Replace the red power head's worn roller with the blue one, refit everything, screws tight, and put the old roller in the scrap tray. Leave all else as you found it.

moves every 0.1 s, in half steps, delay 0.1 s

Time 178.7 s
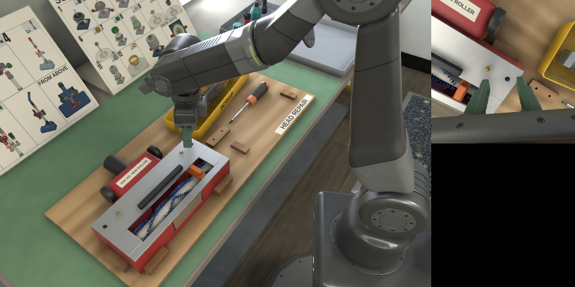C548 R477658401494600499499501600041e541543359

R565498586494470517500
R565498586494468517500
R565498584494468517500
R565498582494470517500
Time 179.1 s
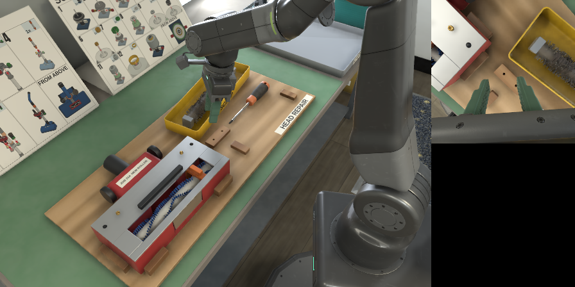C548 R491657420481598491475504597041e548543368

R565498582494470517500
R565498584494468517500
R565498582494468517500
R565498582494470517500
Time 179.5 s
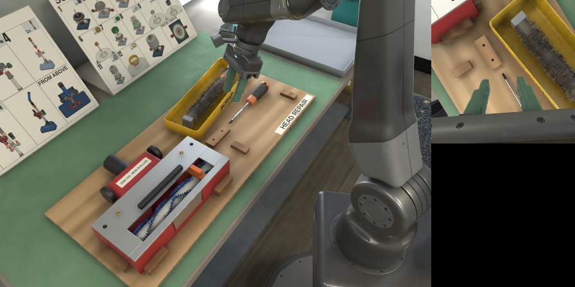C548 R505657439471594480453504588041e552546382

R568500580492468517500
R566508578492468517500
R561528571490468515500
R552546560491470513500
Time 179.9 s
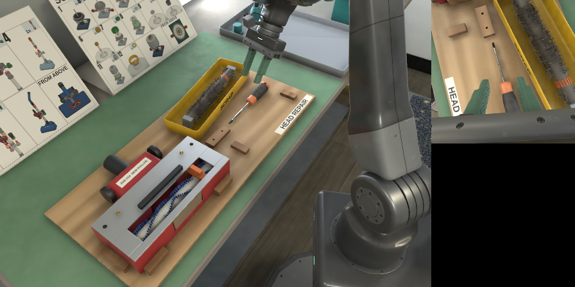C548 R520658457465588467433502575041e556554400

R538546542491478509500
R523534525493484507500
R511518509
hold
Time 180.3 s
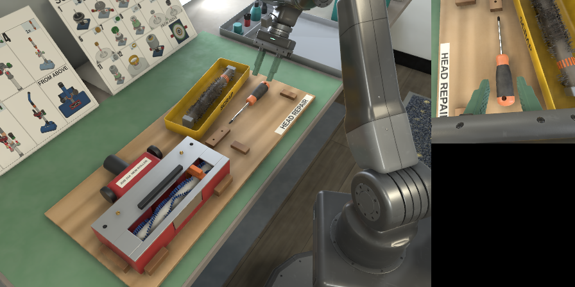C548 R529667468465582455421500561041e557566416

hold
hold
hold
hold
R498498500
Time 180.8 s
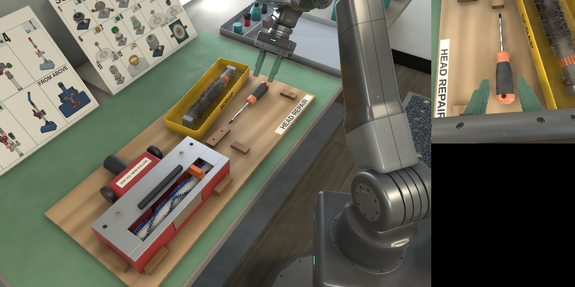C548 R529667468465582454421500561041e557567417

hold
hold
hold
R499516494
R495534491
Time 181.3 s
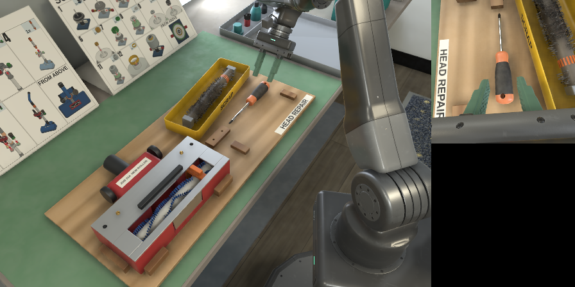C548 R529667468465582454421500561041e557567417

R495542493
R498540496
R500536496
R500532498
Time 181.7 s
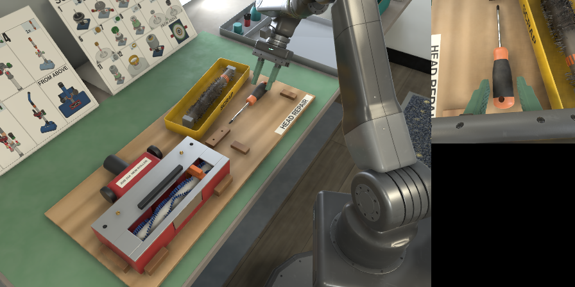C548 R528676467465582454421500561041e555570420

R500518498
hold
hold
R502498498500500500460
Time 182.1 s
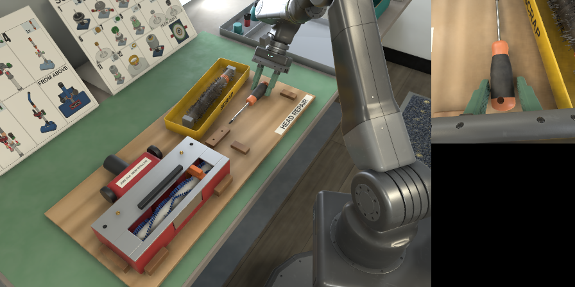C548 R528680467465582454421500561041e555572422

hold
hold
hold
hold
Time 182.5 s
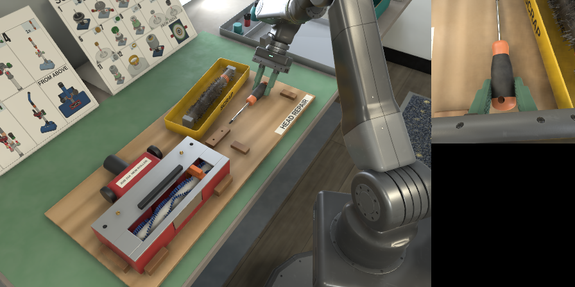C548 R528680467465582454421500561032e555572422

hold
R500474498502500500497
R499448494504500498500
R489430473513500489500
R477426449524500481500
R470426430535500474500
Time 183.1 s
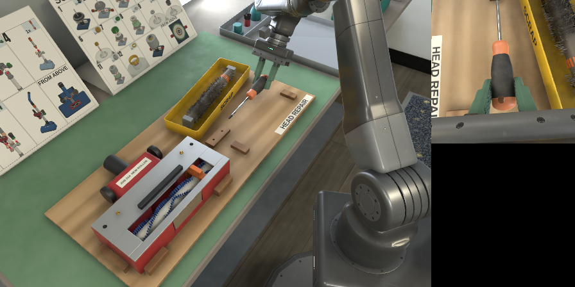C548 R527671465468585458421500561032e555565415

R468430422540500470508
R466434422540500468500
R466434422540500468500
R464432422542500468500
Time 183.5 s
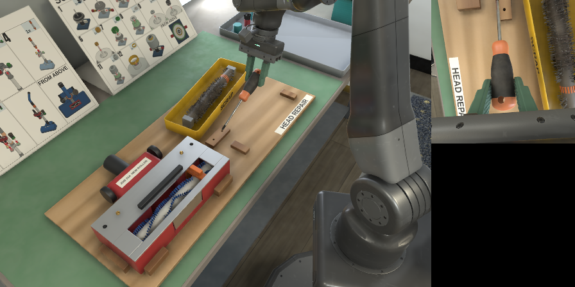C548 R520656449488598484421500561033e553547385

R465434420542500468500
R464456422535500472500
R466482430528500479500
R473510451515500488500
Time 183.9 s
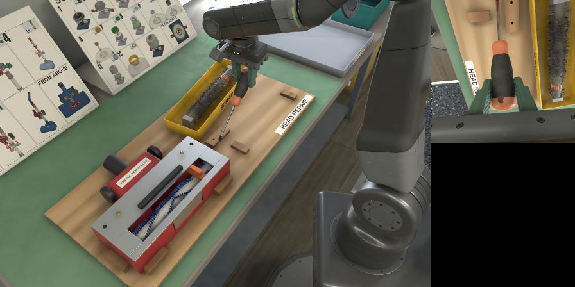C548 R512643432511598515421500561033e556540362

R483528470
R486524480
R484504478498500502500
R481490474495500506500
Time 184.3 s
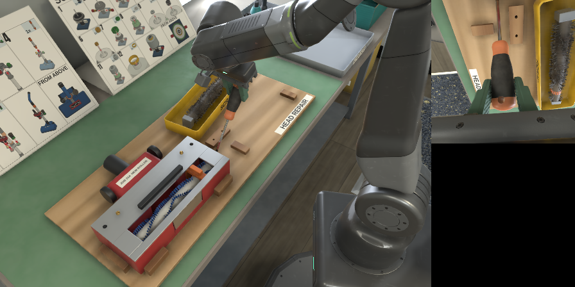C548 R507647424517596522421500561033e553540359

R481482472491500507500
R474476463487500511500
R467474454483500512500
R465476450483500512500
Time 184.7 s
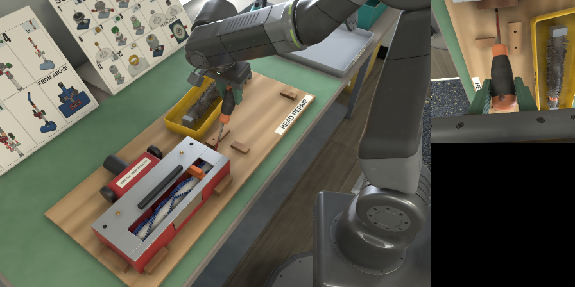C548 R502644418513598517421500561033e555539357

R463480450485500512500
R465484452485500510500
R468490458487500511500
R475494467489500509500
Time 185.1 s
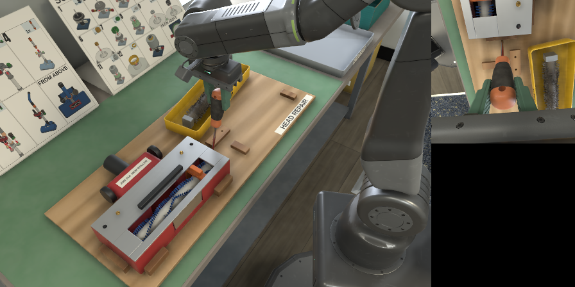C548 R495640408505600506421500561032e557539354

R483496476491500507500
R492498485
R497500494
hold
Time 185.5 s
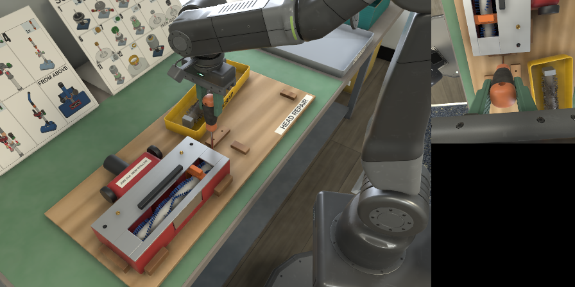C548 R491639403501600500421500561032e557538354

R500500498498500502508
hold
R502496500500498502490
R504480502500488502500
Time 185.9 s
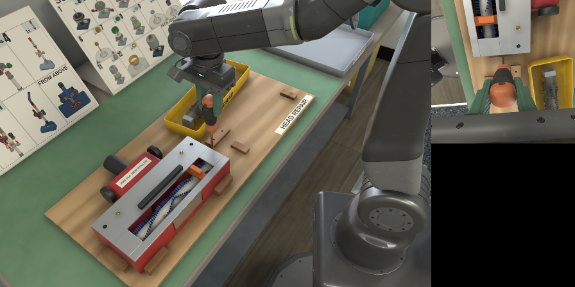C548 R490639402500600500421500561032e557538354

R506464505500472500500
R503462506500438500500
R499466506500406500500
R500468504500394500500
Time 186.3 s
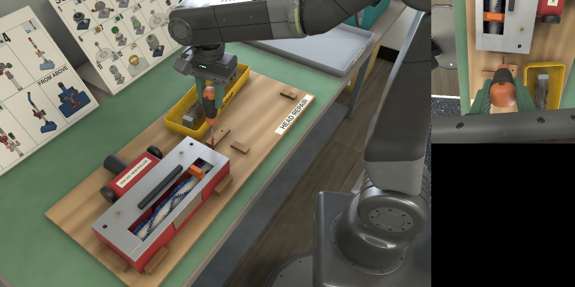C548 R491633403500600500408500539031e559538353

R500468504502390500500
R498470504502388500500
R496470504500388500500
R496470504500390500500
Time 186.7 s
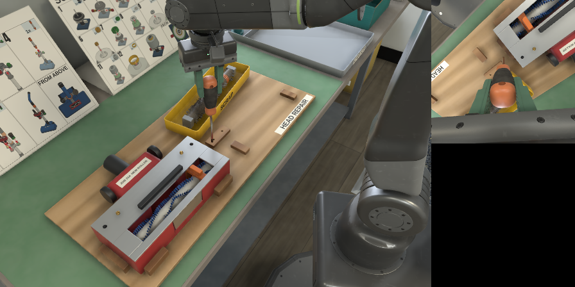C548 R490626405500600500409500459031e561538352

R496470504502390500500
R494472501502390500500
R490474499500390500500
R485482492500388500500
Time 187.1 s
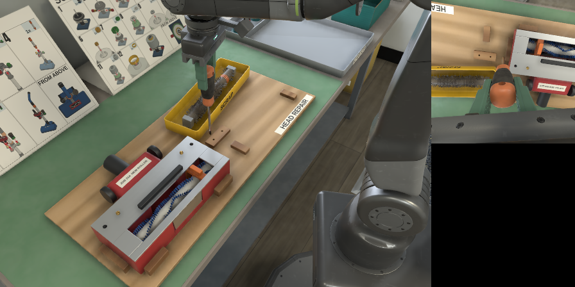C548 R489620405500600500469500405031e561538352

R477490485502388500500
R476494481502390500500
R474494481500390500500
R474494481500388500500
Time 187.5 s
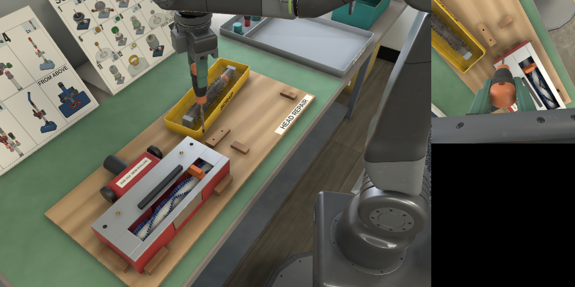C548 R484618403500600500550500413031e559538352

R474494481500388500500
R476494479500390500500
R478494479500390500500
R478492479500390502500
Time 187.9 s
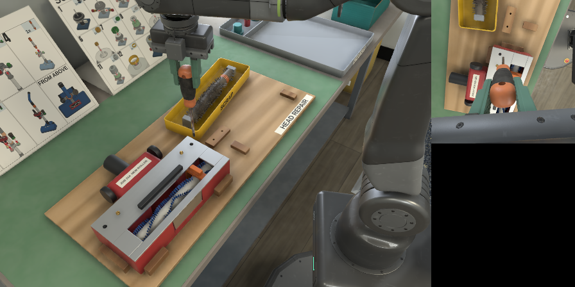C548 R479616399500600500598500479031e556539352

R478492479500390502500
R478494479500390500500
R480494482500394500500
R485496486500416500500
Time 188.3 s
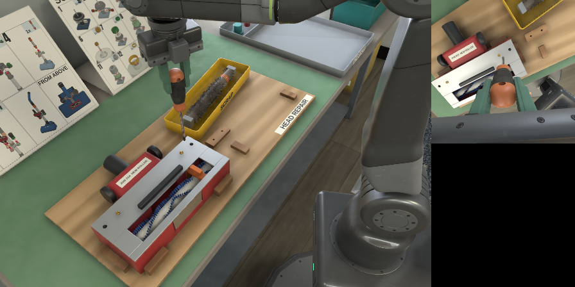C548 R473615395500600500581500558031e554539352

R491498489500444502500
R497498494500470502500
hold
hold
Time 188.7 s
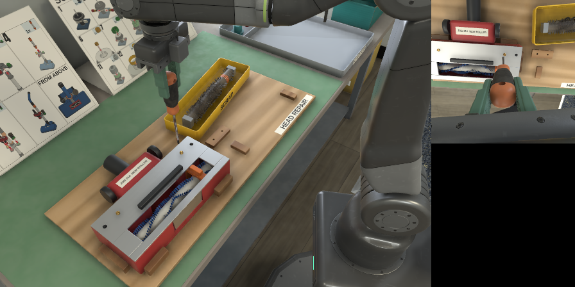C548 R471615392500600500547500588031e552539352

hold
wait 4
R506516503
R508534505
R506538503
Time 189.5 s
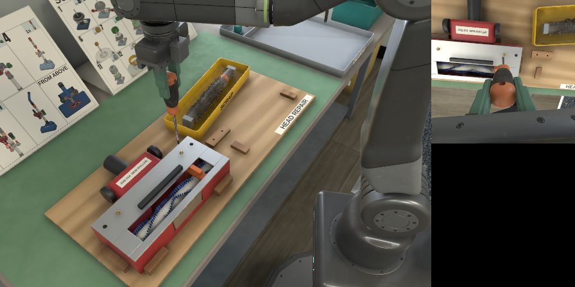C548 R471616393500600500546501589031e552539352

R502530500
R502522498
R502516498500506500500
R502510498500542500500
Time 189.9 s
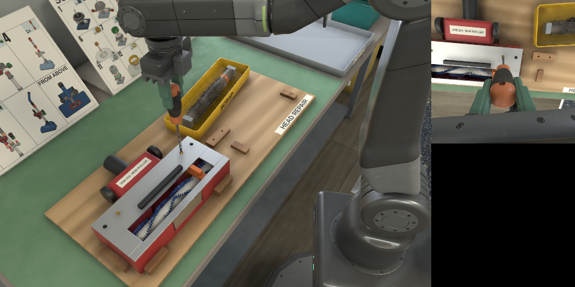C548 R472623393500600500546501589031e551540352

R500506498500580500500
R500506498500598498500
R500506500500602498500
R500506500500604500500
